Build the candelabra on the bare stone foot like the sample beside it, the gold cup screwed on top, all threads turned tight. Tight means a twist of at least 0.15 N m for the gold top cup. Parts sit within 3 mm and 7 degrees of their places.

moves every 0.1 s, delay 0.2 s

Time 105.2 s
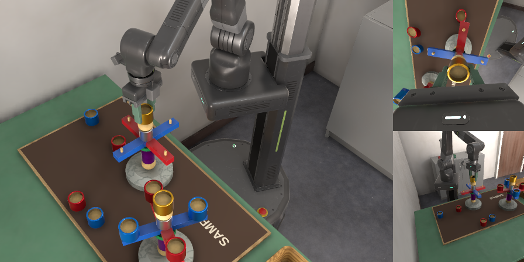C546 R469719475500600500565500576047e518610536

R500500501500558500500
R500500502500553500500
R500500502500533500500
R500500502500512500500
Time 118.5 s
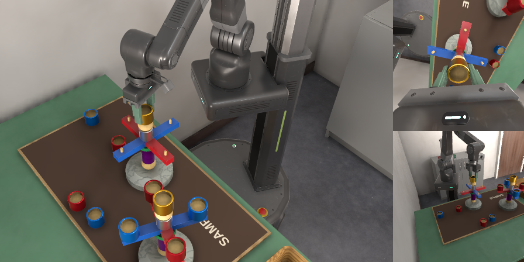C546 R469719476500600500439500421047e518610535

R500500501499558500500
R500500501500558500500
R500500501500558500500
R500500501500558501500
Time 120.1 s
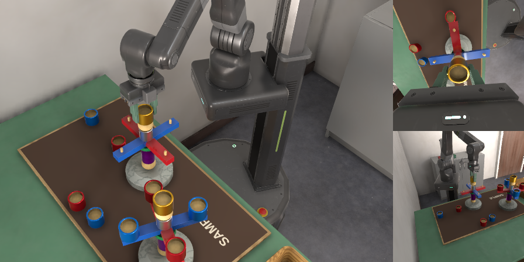C546 R469719476500600500586500551047e518610535

R500500501500533500500
hold
R500500501500502500500
hold
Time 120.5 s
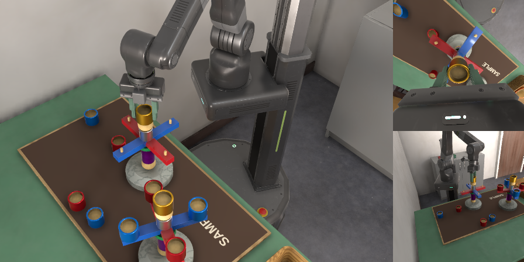C546 R469719476500600500598500482047e518610535

hold
R500500501500500500510
R500500501500500500509
hold
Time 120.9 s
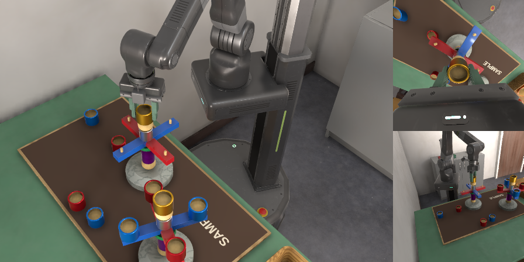C546 R469719476500600500598500480047e518610535

hold
R500499501500496500500
R500499501500475500500
R500499501500454500500
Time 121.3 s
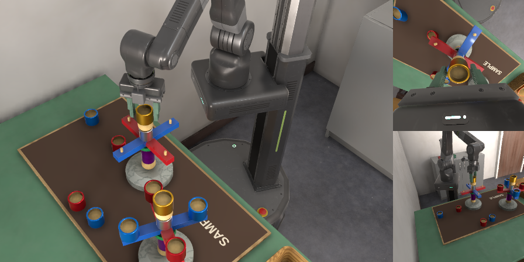C546 R469720476500600500598500481056e518610535

R501500501500445500500
R501500501500443500500
R500499501500442500500
R500499501500442500500
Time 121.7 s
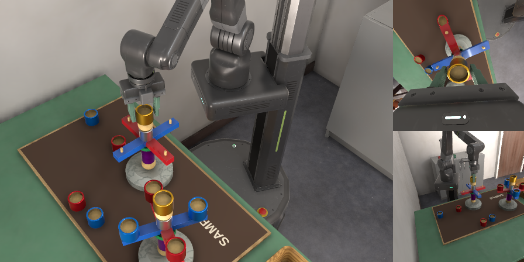C546 R469720475500600500588500547056e518610535

R500499501500443500500
R500499501500443500500
R500499501500442500500
R500500501500442500500
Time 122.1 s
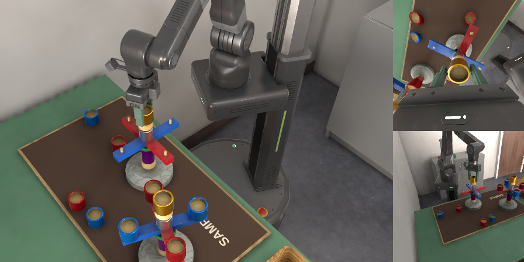C546 R469719475500600500520500598056e518610535

R501500501500443500500
R501500502500443500500
R500499502500442500500
R500499501500442500500
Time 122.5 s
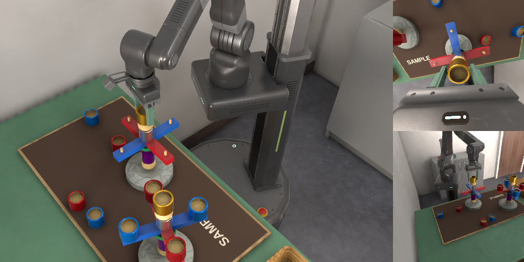C546 R469720475500600500438500578056e518610535

R500499501500443500500
R500500501500443500500
R500500501500443500500
R500499501500447501460
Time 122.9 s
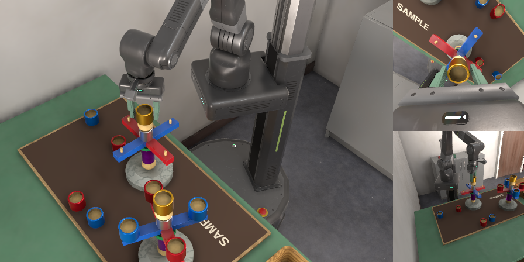C546 R469719475500600500400500502056e518610535

R500499501500467501460
R501499501500488500460
R500500501500498500460
R500500501500500500490
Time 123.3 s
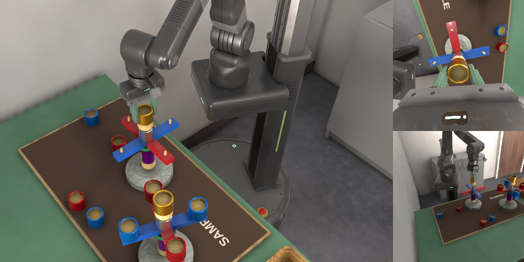C546 R469719476500600500418500443047e518610535

R500500501500500500490
R500500501500501500490
hold
R500500501500500500500
hold
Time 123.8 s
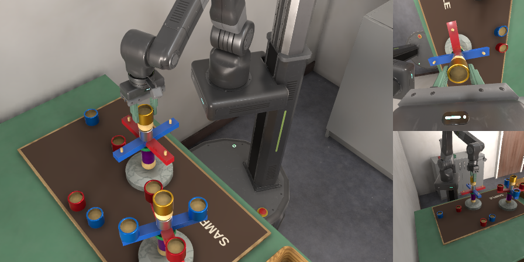C546 R469719476500600500418500443046e518610535

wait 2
R500500501500522500500
R500500501500543500500
R500500501500550500500
R500500501500551500500
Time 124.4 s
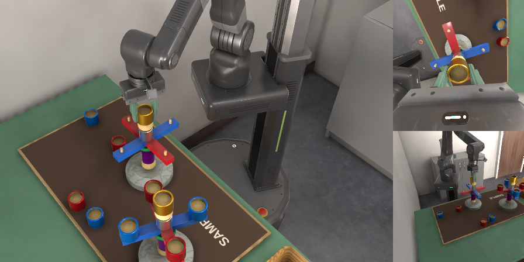C546 R469719476500600500407500463046e518610535

R500500501500551500500
R500500501499551500500
R500500501499551500500
R500500501499551500500
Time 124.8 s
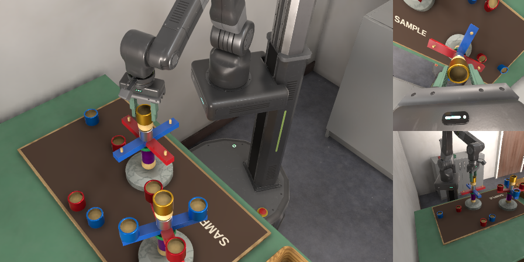C546 R469719476500600500408500539046e518610535

R500500501499551500500
R500500501499552500500
R500500501499552500500
R500500501499551500500
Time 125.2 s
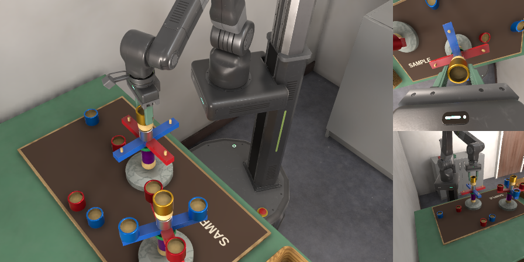C546 R469720476500600500462500592046e518610535

R500500501499551500500
R500500501499550500500
R500500501500546500500
R500500501500541500500
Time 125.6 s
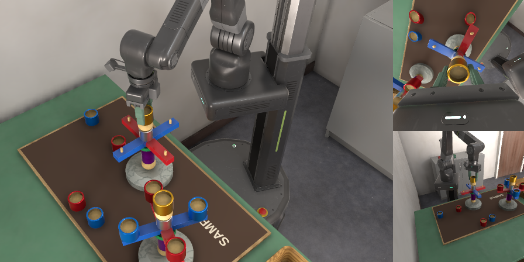C546 R469720476500600500538500592046e518610535

R500500501500534500500
R500500501500528501500
R500500501500523501500
R500500501500520500500
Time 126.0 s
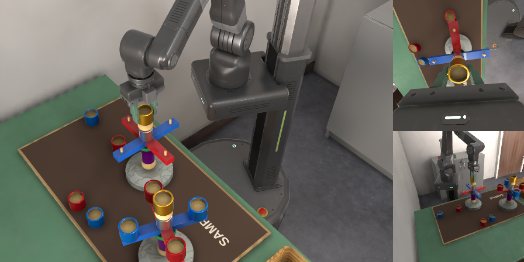C546 R469720476500600500582500557046e518610535

R500500501500517500500
R500500501500514500500
R500500501500512500500
R500500501500510501500
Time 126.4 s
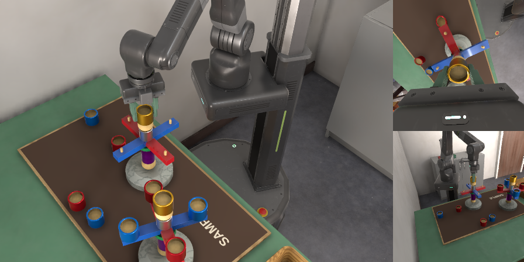C546 R469720476500600500595500531046e518610535

R500500501500506501500
hold
hold
R500500501500502500514
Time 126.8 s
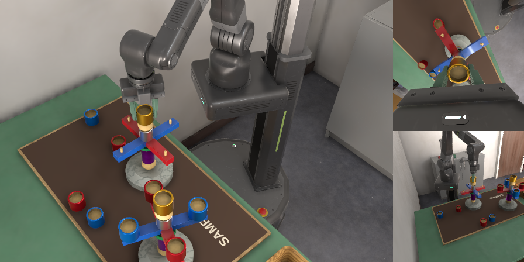C546 R469720476500600500598500521046e518610535

hold
hold
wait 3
R500499501
hold
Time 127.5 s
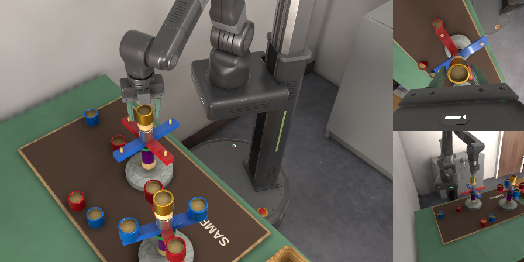C546 R469720476500600500598500520060e518610535

hold
R500485501
R499470502499499500500
R494461507496498500500
R487462513492496499505
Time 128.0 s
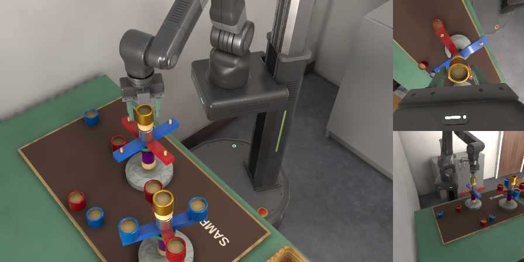C546 R468717475500600501598499520060e519610536

R477478521488492497500
R469498527484490495500
R467514528483490494500
R470524527484490494500
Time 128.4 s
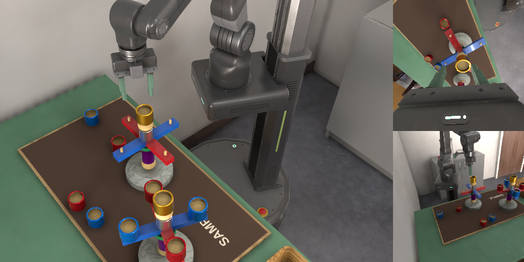C546 R463703481503599489596500527060e521607547

R475532523487491495500
R479537520489492496500
R483541516491494496500
R487545513493495497500
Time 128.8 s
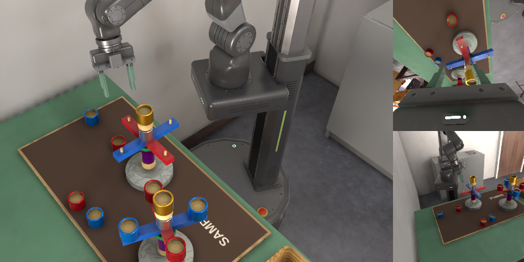C546 R450713492515593467591500541065e511608548

R490547510495496498500
R494548508497498498500
R497549505498499499500
R498550503499499500500
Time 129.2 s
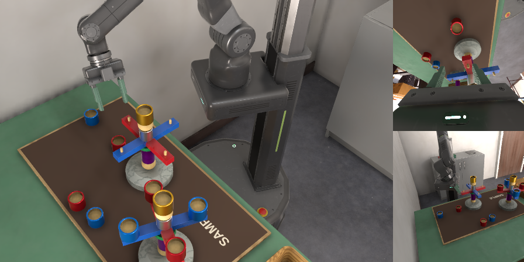C546 R443733498523588458588500548065e493615543

R499549501
R501547501500500500500
R501538501
R501527501
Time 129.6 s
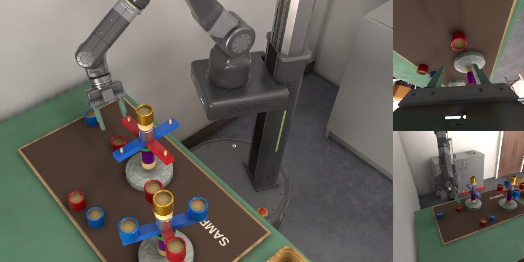C546 R441755499525587457587500549065e477626537

R501513501
hold
hold
R502509502
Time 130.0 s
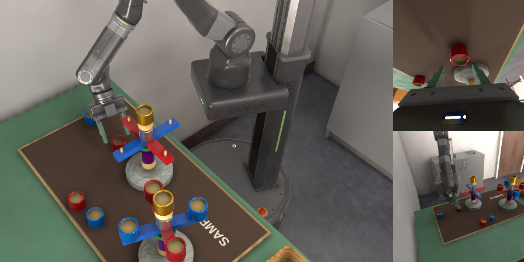C546 R442768499525587457587500549065e469633533

R503519503
R502522503
R502519502
R501511501
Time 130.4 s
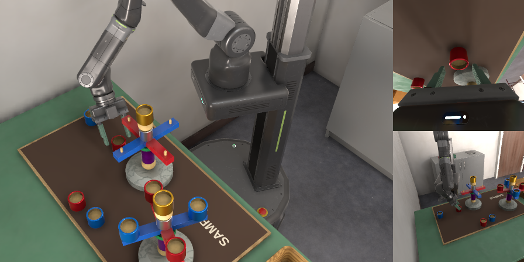C546 R442772500525587457587500549065e467636532

hold
hold
R501500500500500500460
R501500500500500500460
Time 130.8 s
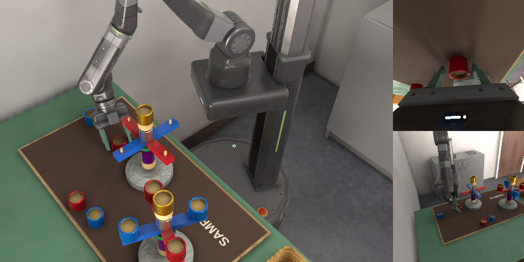C546 R442778500525587457587500549065e464640531

R501499500500500500460
R501499501
R501499501500500500460
R500500501500500500490
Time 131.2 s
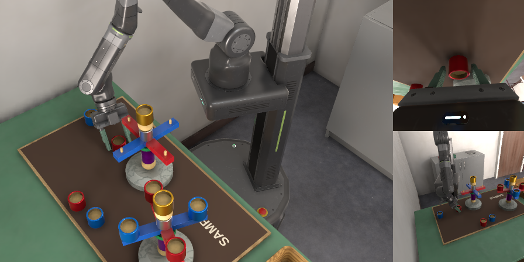C546 R443778500525587457587500549051e464640530

R500500500500500500490
R500500500500500500490
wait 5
R501485501
R501470501
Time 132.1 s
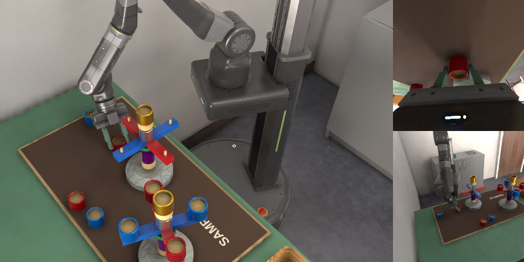C546 R442778500525587457587500549046e463640530

R501457501
R501451500
R501449500
R501449501
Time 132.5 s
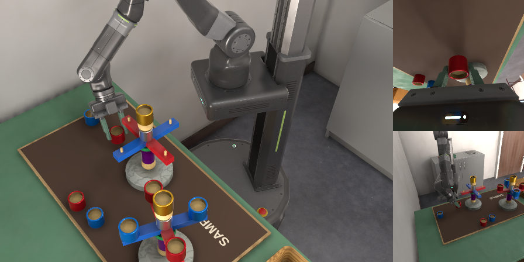C546 R442763500525587457587500549046e471632534

R501449501
R501449500
R505450497
R511455493
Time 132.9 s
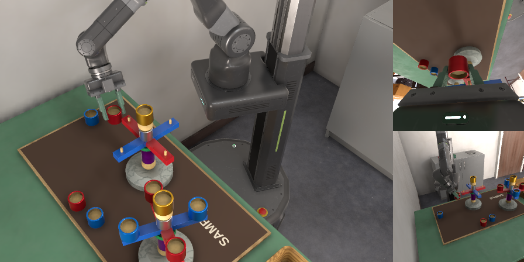C546 R442741500525587457587500549046e485620541

R524472484
R533492478
R526508482
R513516491
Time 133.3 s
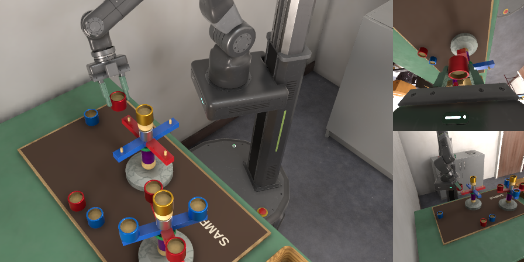C546 R450726495525587457587500549046e499612545

R505513497499500500500
hold
hold
hold
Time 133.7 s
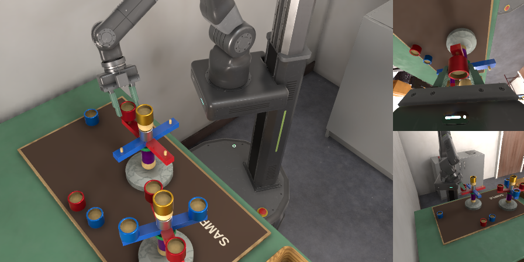C546 R455731491525586456587500549046e501612543

hold
R500501501
R501503501
R501504501
R501504500
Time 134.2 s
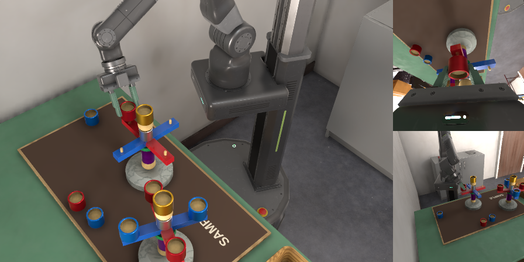C546 R455731491525587456587500549046e501613543

R501504500
R501504501
R501504501
R501504501
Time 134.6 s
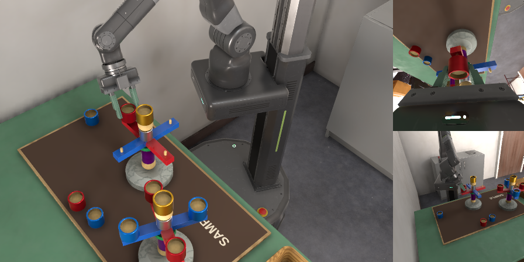C546 R455733491525587456587500549046e499613542

R501504501
R500503501
hold
R501500501
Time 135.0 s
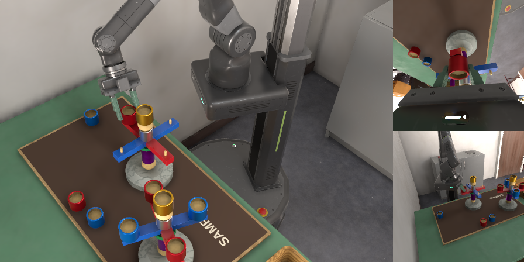C546 R455735491525586456587500549046e498614541

hold
hold
R501500500500500500514
hold
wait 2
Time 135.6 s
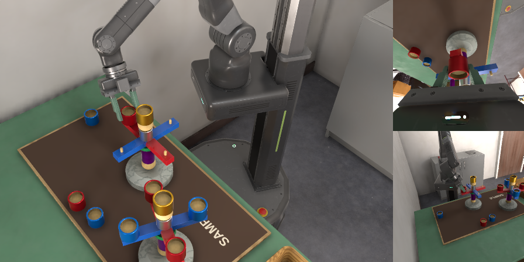C546 R455735491525587456587500549046e498614541

hold
hold
R500484501
R499469503501499500500
R492466512503495502500
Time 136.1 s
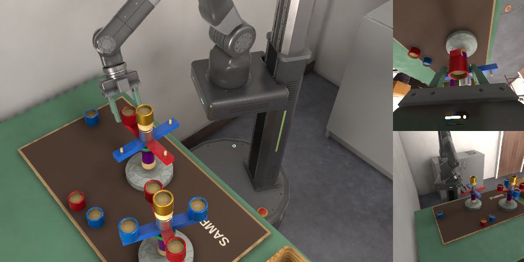C546 R455736491525587456587500549060e498614541

R482475520506489504505
R474500527508485506500
R471525530508484507500
R470537531508483507500
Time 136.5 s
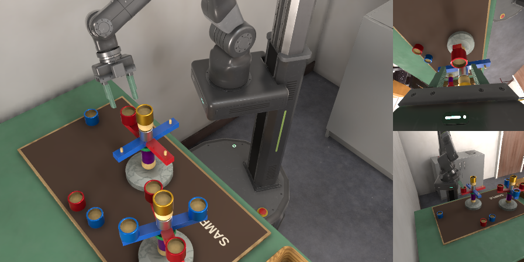C546 R451723496525589463583500556060e503611545

R470538531508483508500
R470538531508484509500
R470538530507484510500
R470539530506483510500
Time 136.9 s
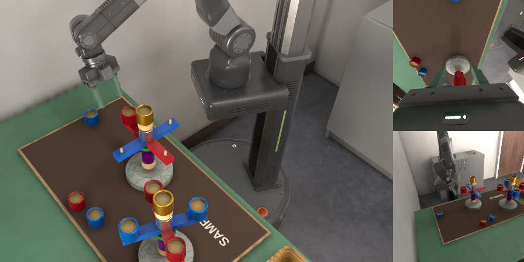C546 R438737509523595480566500575062e490617541

R470539530506483510500
R470539528505484511500
R472537526504485511500
R478531521503488508500
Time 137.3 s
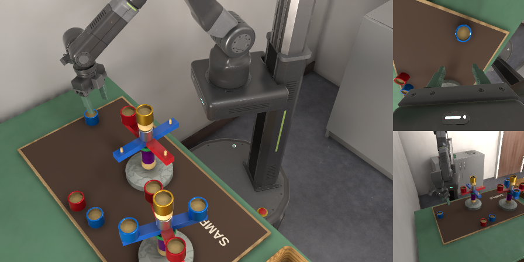C546 R424754522513599494545500589065e477626538

R486524514502492506500
R493513507
hold
R500499500500500501500
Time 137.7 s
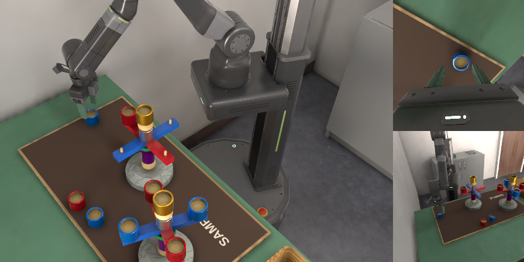C546 R414768531501600500528500596065e467633537

hold
R501501500
R503509502
R505518504
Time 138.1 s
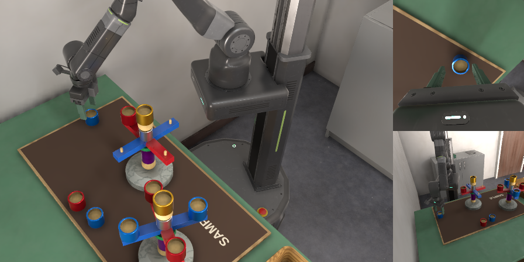C546 R413769531500600500527500596065e466634537

R503522504
R502521502
R501512500
R501503500
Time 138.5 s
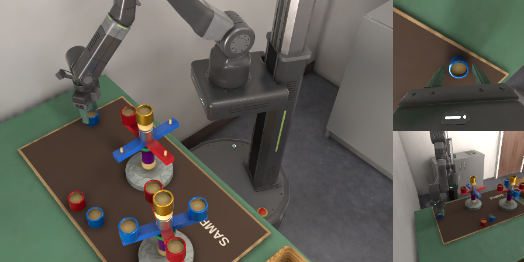C546 R414776532500600500527500596065e463638536

hold
R501500500500500500460
R501500500500500500460
R501499500500500500460
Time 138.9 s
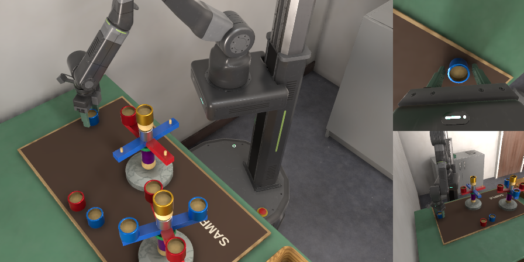C546 R415779532500600500527500596065e461640535

R500499501500500500460
R500499501500500500490
R501499500500500500490
R501499500500500500490
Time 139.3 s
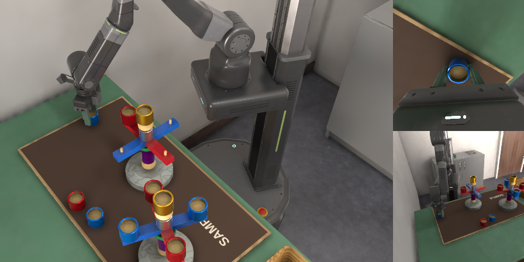C546 R414779532500600500527500596047e461640535

hold
hold
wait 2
R501483500
R502466500
